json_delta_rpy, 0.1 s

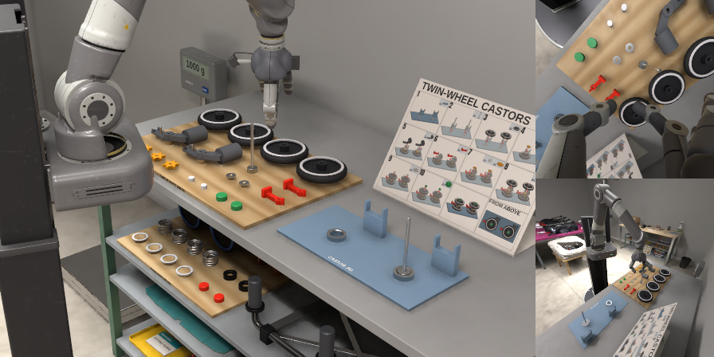R 507 191 203, 3 6 -100, 41 91 6, 26, tips 0 -26 176, 30 124 157, 0 24 178, -30 124 157. Base. Camera -78 -1481 907, 29 85 -44, 95 -32 0

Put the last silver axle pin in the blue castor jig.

{"arm": {"position": {"x": -5.0, "y": 21.8, "z": -2.2}}}
